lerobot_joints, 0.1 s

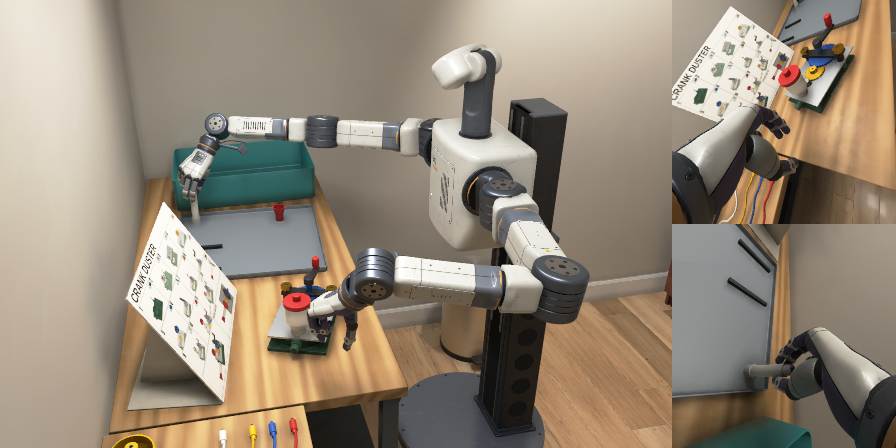R joints 87 34 -75 19 110 -67 -89, 762 -442 97, 30 -17 -94, 50 87 0, 15, tips 15 30 124, 23 62 125, 6 59 125, -10 40 62, -21 40 56. L joints 86 85 -79 99 113 -67 -39, 489 411 133, 0 0 -100, -64 77 0, 40, tips 15 -20 124, 23 -75 125, 6 -75 125, -10 -41 65, -22 -39 59. Torso joints 606. Base. Camera 677 1453 926, -16 -88 -45, -98 20 -2
{"right_j1.pos": 87.2, "right_j2.pos": 34.3, "right_j3.pos": -74.6, "right_j4.pos": 19.3, "right_j5.pos": 110.0, "right_j6.pos": -67.5, "right_j7.pos": -88.6, "right_grip.pos": 15, "right_thumb_x.pos": 15.3, "right_thumb_y.pos": 30.4, "right_thumb_z.pos": 123.8, "right_index_x.pos": 23.5, "right_index_y.pos": 61.6, "right_index_z.pos": 124.9, "right_middle_x.pos": 6.3, "right_middle_y.pos": 58.9, "right_middle_z.pos": 125.3, "right_ring_x.pos": -9.8, "right_ring_y.pos": 40.1, "right_ring_z.pos": 61.9, "right_little_x.pos": -21.0, "right_little_y.pos": 40.0, "right_little_z.pos": 56.0, "left_j1.pos": 86.1, "left_j2.pos": 84.8, "left_j3.pos": -79.0, "left_j4.pos": 99.3, "left_j5.pos": 113.4, "left_j6.pos": -67.1, "left_j7.pos": -39.2, "left_grip.pos": 42, "left_thumb_x.pos": 14.8, "left_thumb_y.pos": -19.6, "left_thumb_z.pos": 124.2, "left_index_x.pos": 23.4, "left_index_y.pos": -74.6, "left_index_z.pos": 125.1, "left_middle_x.pos": 6.2, "left_middle_y.pos": -74.6, "left_middle_z.pos": 125.4, "left_ring_x.pos": -10.2, "left_ring_y.pos": -40.7, "left_ring_z.pos": 65.5, "left_little_x.pos": -21.5, "left_little_y.pos": -38.7, "left_little_z.pos": 59.4, "t1.pos": 606.5, "forward.pos": 0.0, "left.pos": 0.0, "turn_left.pos": 0.0}

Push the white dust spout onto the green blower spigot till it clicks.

{"right_j1.pos": 87.5, "right_j2.pos": 34.4, "right_j3.pos": -74.6, "right_j4.pos": 19.5, "right_j5.pos": 109.8, "right_j6.pos": -67.7, "right_j7.pos": -88.3, "right_grip.pos": 0, "right_thumb_x.pos": 15.3, "right_thumb_y.pos": 37.1, "right_thumb_z.pos": 122.2, "right_index_x.pos": 22.7, "right_index_y.pos": 58.7, "right_index_z.pos": 123.8, "right_middle_x.pos": 6.2, "right_middle_y.pos": 54.9, "right_middle_z.pos": 123.7, "right_ring_x.pos": -9.8, "right_ring_y.pos": 40.1, "right_ring_z.pos": 59.0, "right_little_x.pos": -21.0, "right_little_y.pos": 39.8, "right_little_z.pos": 54.0, "left_j1.pos": 86.1, "left_j2.pos": 84.8, "left_j3.pos": -79.0, "left_j4.pos": 99.3, "left_j5.pos": 113.4, "left_j6.pos": -67.1, "left_j7.pos": -39.2, "left_grip.pos": 42, "left_thumb_x.pos": 14.9, "left_thumb_y.pos": -19.4, "left_thumb_z.pos": 124.2, "left_index_x.pos": 23.4, "left_index_y.pos": -74.7, "left_index_z.pos": 125.1, "left_middle_x.pos": 6.1, "left_middle_y.pos": -74.7, "left_middle_z.pos": 125.4, "left_ring_x.pos": -10.3, "left_ring_y.pos": -40.7, "left_ring_z.pos": 65.3, "left_little_x.pos": -21.4, "left_little_y.pos": -38.9, "left_little_z.pos": 58.6, "t1.pos": 606.6, "forward.pos": 0.0, "left.pos": 0.0, "turn_left.pos": 0.0}
